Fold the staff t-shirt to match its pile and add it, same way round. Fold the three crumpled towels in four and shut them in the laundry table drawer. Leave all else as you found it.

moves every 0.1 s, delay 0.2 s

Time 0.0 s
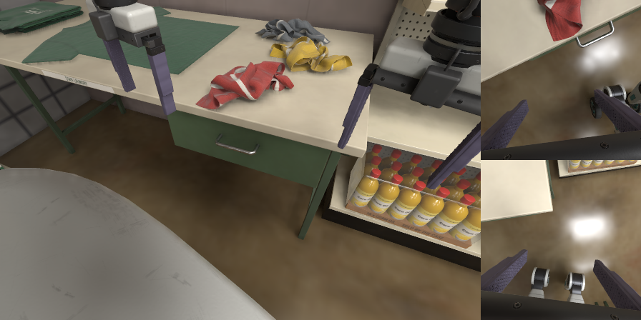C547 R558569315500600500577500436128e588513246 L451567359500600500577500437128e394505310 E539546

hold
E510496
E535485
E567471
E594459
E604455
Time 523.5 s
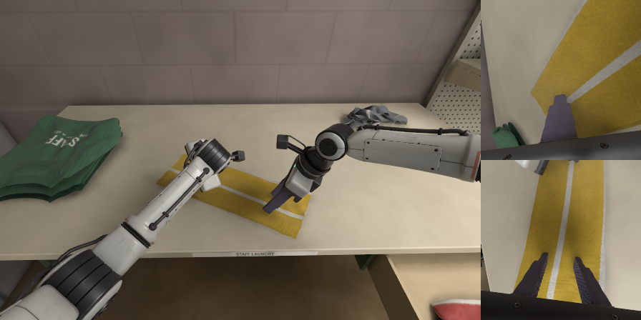C540 R520626354463591521549500587050e597541291 L463625387470573562532569435000e442586284 E500540

R492502488499513500500 L509503512500513499500
R491502488499512500500 L509503512500513500500
R491502490500511500500 L509503511500513500500
R494502494500508500500 L507503506500508500500
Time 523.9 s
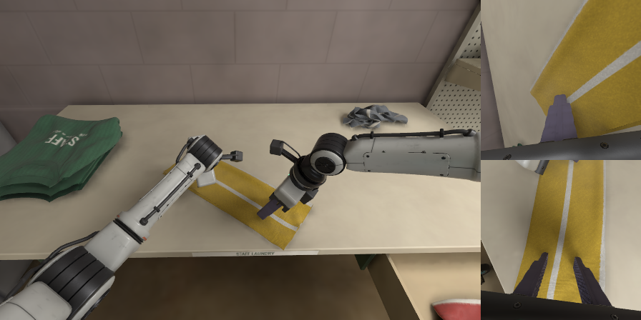C540 R517626348468591528565500576050e596537291 L467625392482573566519568429000e439585285 E500540

hold
L501503501
hold
hold
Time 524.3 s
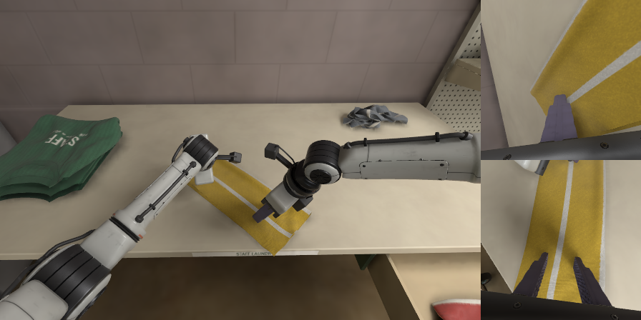C540 R515626347470590530570500571050e596536291 L469625394486573567514569429000e438585285 E500540

R495502496499505499500 L505503504499506499500
R490502492499510499500 L511503508499512499500
R488502490500512499500 L512504510499514499500
R489502491500513500500 L513503509499514500500
R488502492500513500500 L513503508500513500500
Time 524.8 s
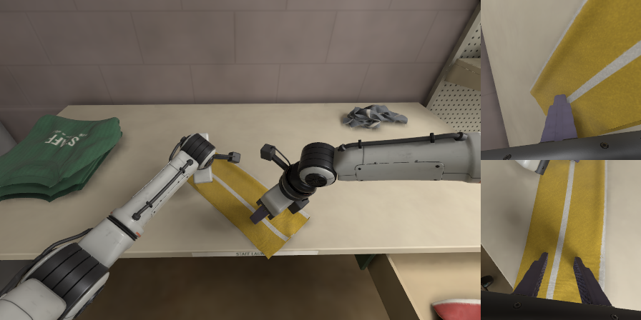C540 R512626344473591532577500564050e593536293 L472625396495573568506568427000e437584286 E500540

R488502492500513500500 L514503507500513499500
R487502492500512500500 L514503507499513499500
R487502494500512499500e480501508 L514503506499513500500
R487502495499513499500e478501508 L515503505500514500500
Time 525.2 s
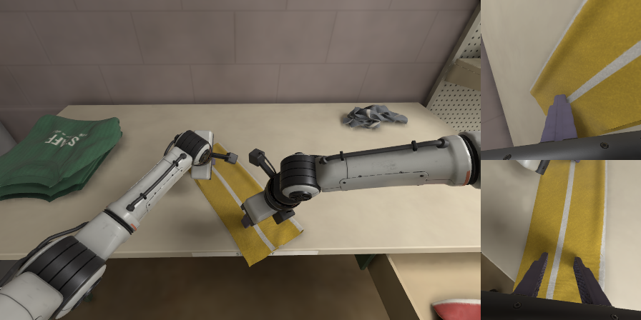C540 R508626341480591537588500548050e587537295 L478625399508573568492568427000e437581288 E500540

R486502495500513500500e478502507 L515503504500514500500
R486502495500513500500 L515503504500513500500
R486502496500513500500 L516503503500513499500
R486502497500513500500 L516503502499513499500
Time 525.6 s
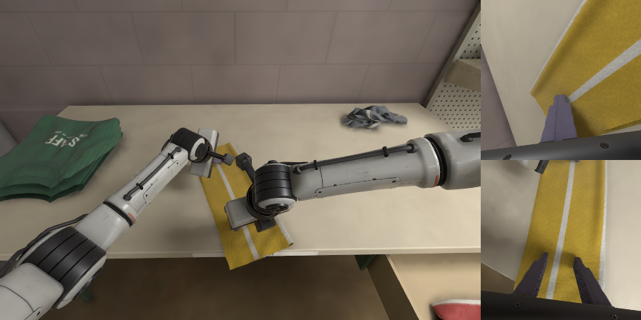C540 R502626338488591540595499530050e578538298 L484625401521573565477568431000e438578290 E500540

R486502497500513500500 L516503501499513500500
R485502498500513500500 L516503501500513500500
R486502499500512500500 L515503500500512500500
R491502499 L510503500499508500500
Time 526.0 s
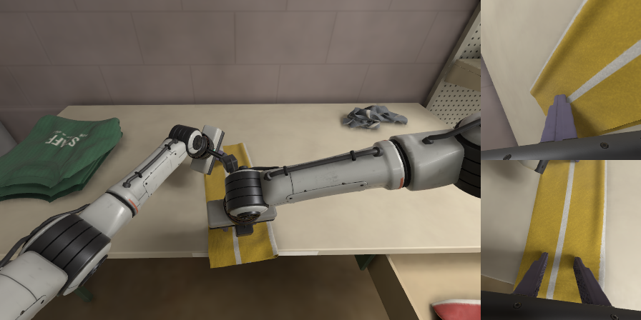C540 R496626337496591542599499511050e567540300 L490625402534573560465568436000e441574292 E500540

R497502500500502500500
hold
L500503499500500500500
hold
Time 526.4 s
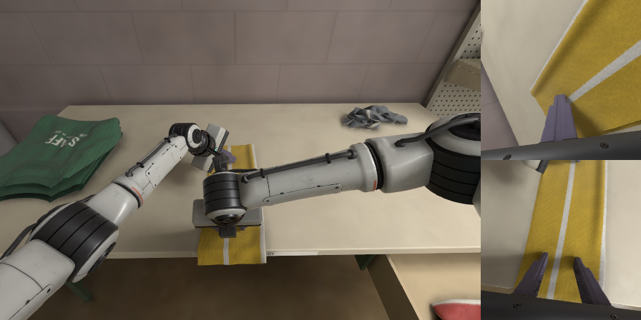C540 R493626336500591543600500502050e564541300 L494625402539573556459568440000e443571294 E500540

hold
R500502503 L500503501
R500502504 L500503503
R500502504
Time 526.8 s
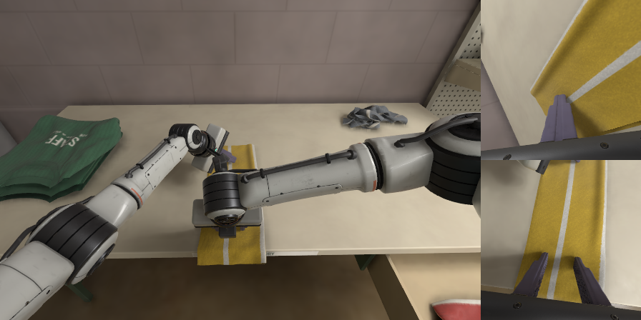C540 R493626336500591543600500502050e564541300 L494625402539573557459569440000e442572293 E500540

hold
hold
hold
hold
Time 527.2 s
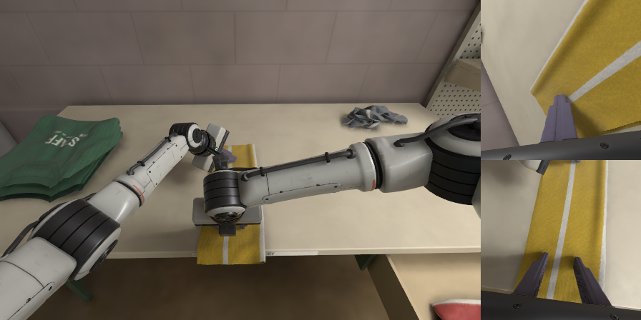C540 R493626337499591542600500502050e564541300 L494625403539573556459569440000e444570294 E500540

hold
R502485499499500499492 L497486498499500500540
R505471497500499499500 L494472495499500500540
R508475498503493498494 L492475488500499499540
R511490500505488496500e512484498 L491490480501498497540
R512497503507486494500e513486498 L490497478501498496527
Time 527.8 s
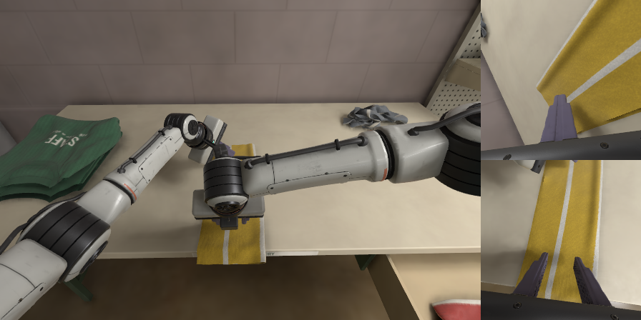C540 R495618336499590544600498506046e568536300 L492617400539573556460568439017e437573293 E500540

R512496503507485494500 L489498478500498496500
R512496501507485495500 L490496478500498496500
R513497501507485495500 L490498477500498496500
R512497502507485494500 L490497478500498496500
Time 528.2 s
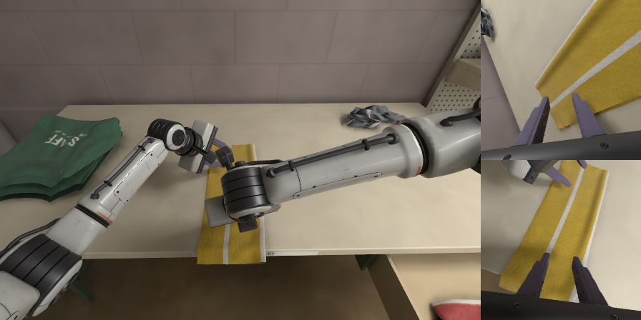C540 R500616337495585552595488528044e574531299 L487616390541570558466571438044e426583285 E500540

R512497502507485494500 L490497477500498496500
R511497502506485495500 L490497477500498497500
R512496502506485495500e516491494 L490497478500498497500
R512496501507485495500 L490497478500499496500
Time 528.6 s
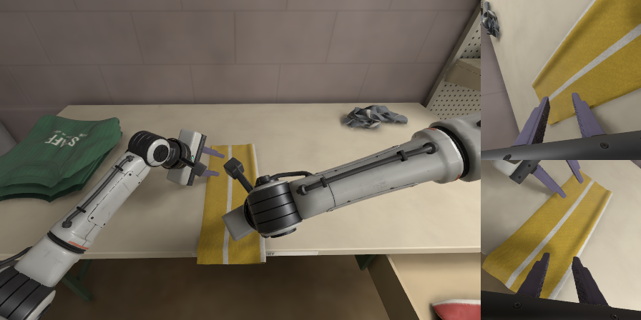C540 R506614337489580559585477547044e581529297 L482614380543567560472573438044e417590277 E500540

R511497501507485495500 L490498478500499496500
R511497501507485495500 L490498478500498496500
R511497501507485494500 L490497478501498496500
R511497500507485494500 L490497478501498496500
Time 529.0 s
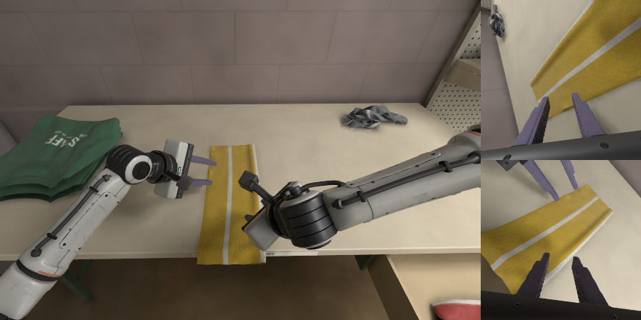C540 R511613338481575564569464563044e589526293 L478613370545565562479575437044e410594268 E500540

R511496500506486495500 L490497478500498496500
R512496501506486495500 L490497478500498497500
R512497501507485495500e526504485 L490497478500498497500
R511497500507485495500e529511483 L490497478500498496500
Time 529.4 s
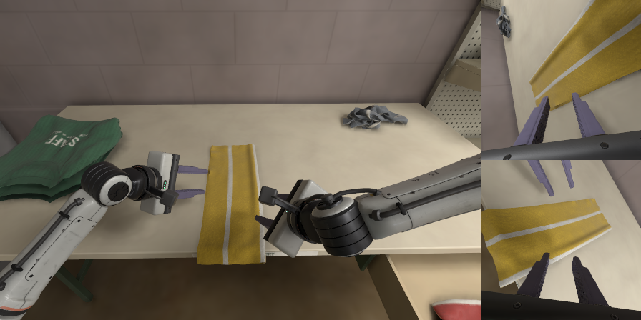C540 R516611338472570566550452572044e598524288 L473611360547561564485577438044e403597258 E500540

R511497500507485495500e527511482 L490497478500498496500
R510497500507485495500e524508482 L490497478500498496500
R511498499506485495500e523507481 L490497478500498496500e490503474
R511497499506485495500e521507480 L490497478501498497500
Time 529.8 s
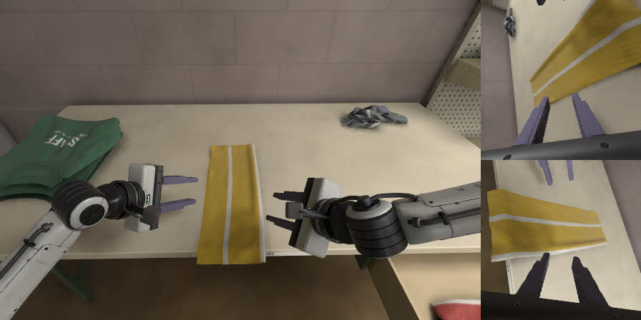C540 R520610338463566566531442575044e607527283 L469610351548559565491577437044e398598251 E500540

R511497499507485495500e520505480 L490497477500498497500
R511497500507485495500e519502480 L490497478500498496500
R511496500507486495500e515501482 L491497480500498496500
R507498500504492497500e508499490 L494498487
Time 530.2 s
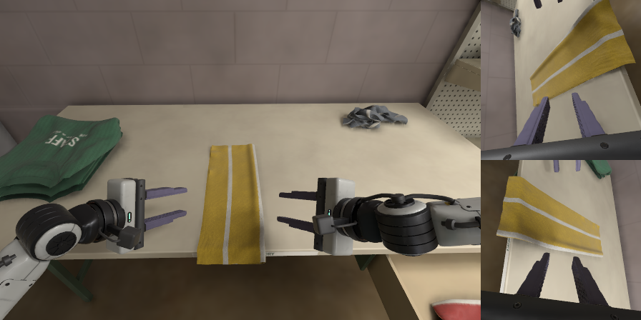C540 R526609338452563562506432573044e619530272 L464608340549555568498578438044e392598236 E500540

R502500500501497499500e502501497
Re500500500
R500500500
hold
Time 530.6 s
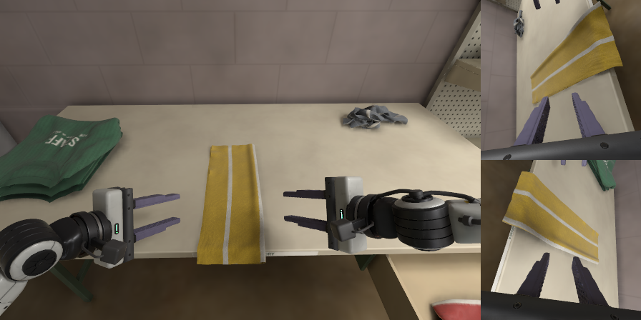C540 R527608338449562560498430571044e621530269 L462608337549554568500578437044e390597232 E500540

hold
B491500500
B475500500
B463500500
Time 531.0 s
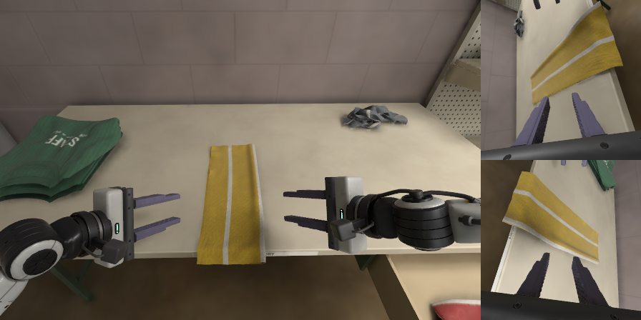C540 R527608337449562560499430571044e621530268 L462608336549555568500578437044e390597231 E500540

B460500500
B469500500
B485500500
hold
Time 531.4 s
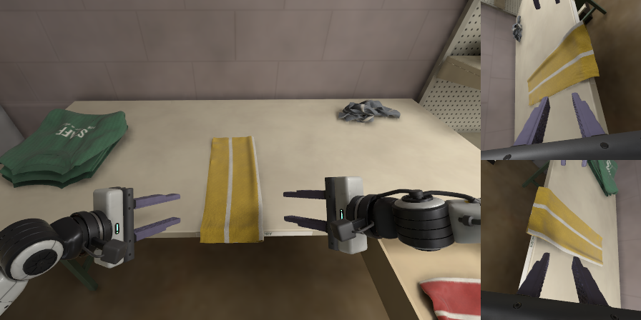C540 R527608338449562560499429571044e621530270 L462608337549554568500578438044e390598233 E500540

L500502502500500500500
hold
hold
hold
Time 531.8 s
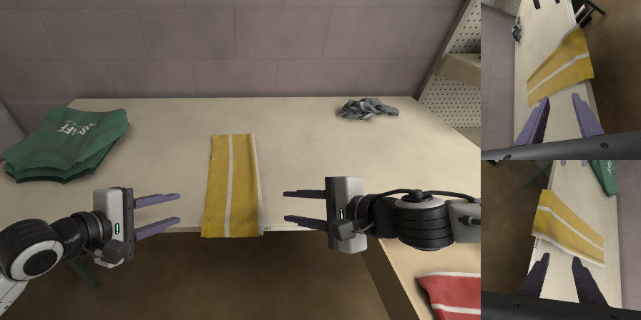C540 R527608337449562560499430571044e621530268 L462608337549554568500578438044e390597232 E500540

hold
Le504504499
Le514511497
Le521516495
Le525517495
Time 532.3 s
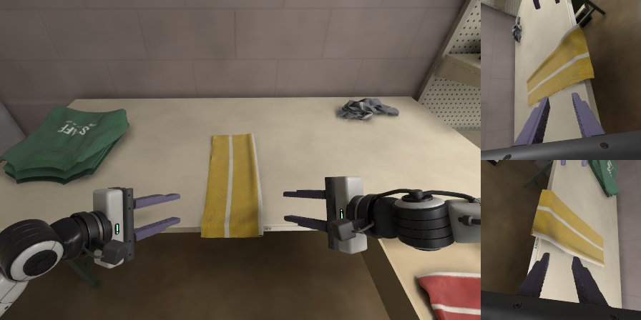C540 R527608338449562560499430571044e621530269 L462608337549554568500578438044e393600231 E500540

Le526516496
R498503497503500500500 L502502497503499500500e523513488
R496507492510501499500 L504506492507498501500e517509473
R495508488514502499500 L506508488511498501500e513506463
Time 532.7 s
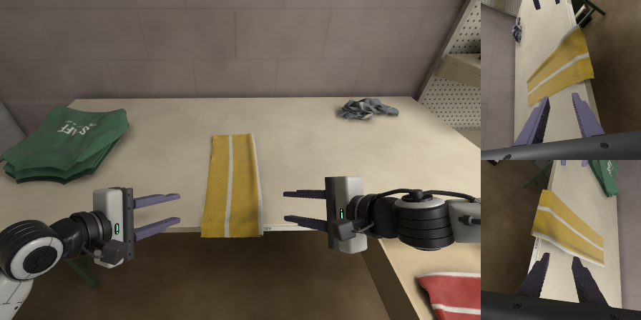C540 R527608338449561561498429571044e621531269 L462608337549554569500579438044e403606228 E500540

R495507487516503500500 L507508487512498501500e512503460
R494507487516502500500 L507508487512498501500e512500461
R493507487516502500500 L507508487512498501500
R493507487516502499500 L507508487511498501500
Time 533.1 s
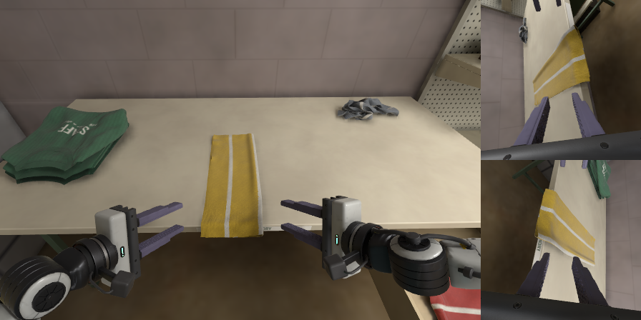C540 R525612332452548573499416555044e623548266 L465611331546543578501587451044e408608211 E500540

R493507486516502499500 L506508487511498501500
R493510490516502500500 L507511490512497501500
R492514496514503500500 L508515496513496501500
R490516501513504500500 L509516501513496501500
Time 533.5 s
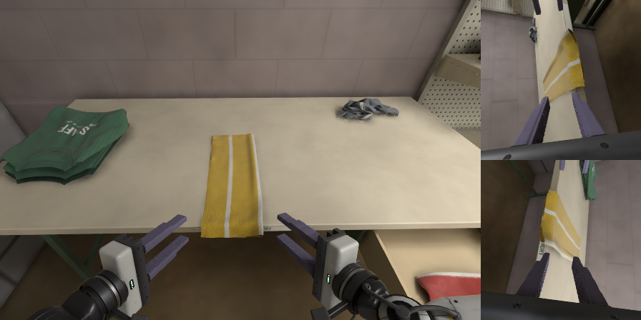C540 R522615326455530584500406533044e618563266 L468615326543529585501595468044e414606197 E500540

R490517502513505500500e473532508 L508517503513496501500
R490517501513505499500e472531506 L508517502513495501500
R490517501513504499500e472530503 L509517501513495500500
R491517501513504500500 L510517501513496500500
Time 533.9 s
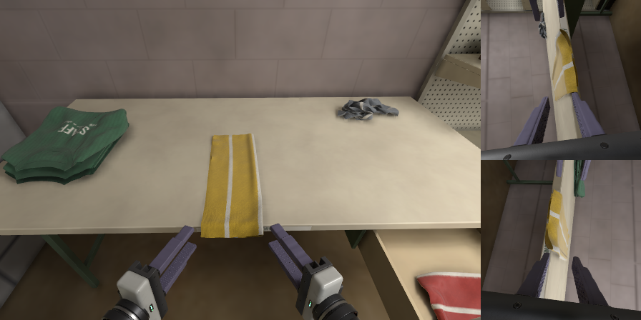C540 R518623326461512591501401513044e607578268 L471623326537512592500599487044e421607193 E500540

R491517501513505500500 L509516502513496501500
R493513500510504499500 L507512501510496501500
R497506500
hold
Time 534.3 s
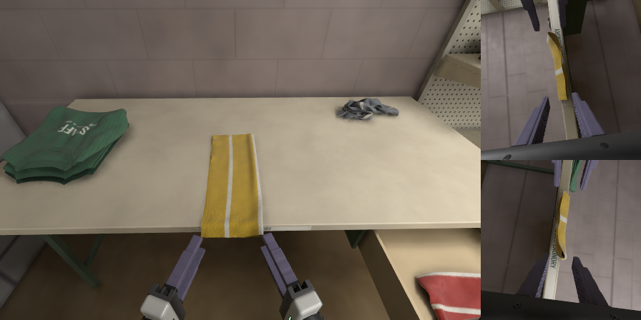C540 R514630327467493594501400493044e595590268 L476630326531494595500600507044e429610197 E500540

R500500500
hold
R499500503 L501500503
R498499508 L502499508
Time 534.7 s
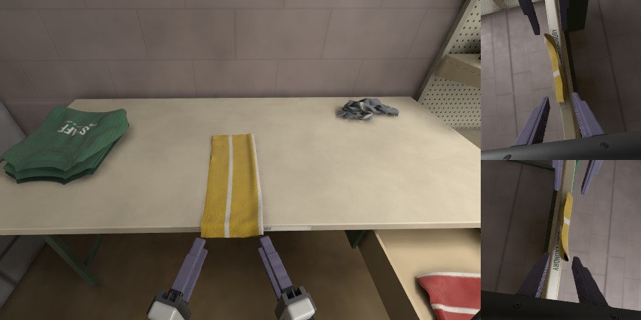C540 R513630327468492594500400491044e594590267 L476631326530492595500600509044e429610197 E500540

R496498511 L503498511
R496498512 L504498512
R496499512 L504498512
R496499512 L504499512500501499500
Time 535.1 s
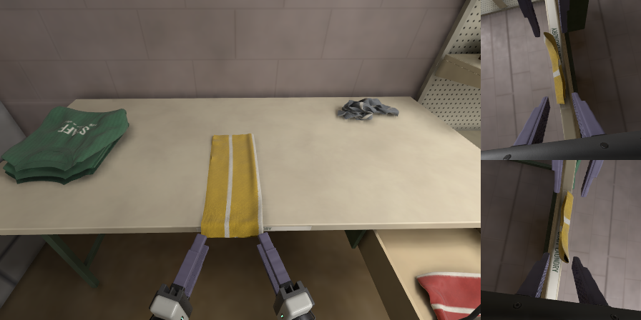C540 R512630330468492594500400491044e593589269 L477630330530492595500600509044e431611200 E500540

R497498509 L503499509
L501499504500500500500
hold
L500500500
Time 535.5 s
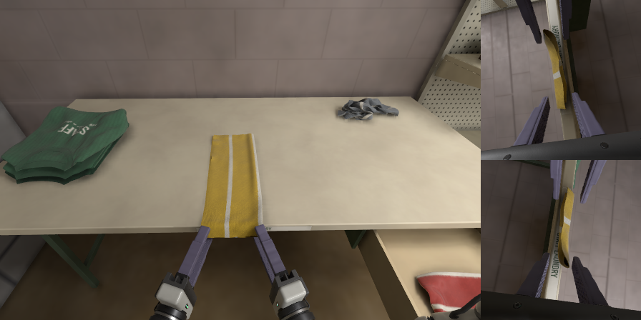C540 R511629335468492594500400491044e592589270 L479629334530491595501600509044e432612204 E500540

hold
hold
Le494500503
hold
Le493500503
